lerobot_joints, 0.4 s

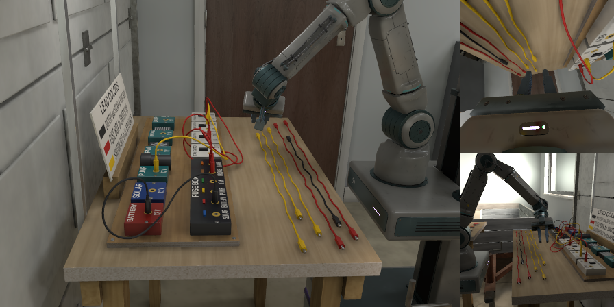R joints -10 18 2 116 -51 71 -40, 477 -78 869, -2 -75 -67, 99 -12 10, 22. Torso joints 329. Base. Camera 672 1223 1266, -8 -93 -36, -100 7 3
{"j1.pos": -9.6, "j2.pos": 17.5, "j3.pos": 2.5, "j4.pos": 115.8, "j5.pos": -50.8, "j6.pos": 71.1, "j7.pos": -40.4, "grip.pos": 20, "t1.pos": 329.4, "forward.pos": 0.0, "left.pos": 0.0, "turn_left.pos": 0.0}

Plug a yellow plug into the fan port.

{"j1.pos": -9.8, "j2.pos": 21.2, "j3.pos": 1.0, "j4.pos": 122.1, "j5.pos": -60.0, "j6.pos": 68.6, "j7.pos": -39.6, "grip.pos": 20, "t1.pos": 329.5, "forward.pos": 0.0, "left.pos": 0.0, "turn_left.pos": 0.0}
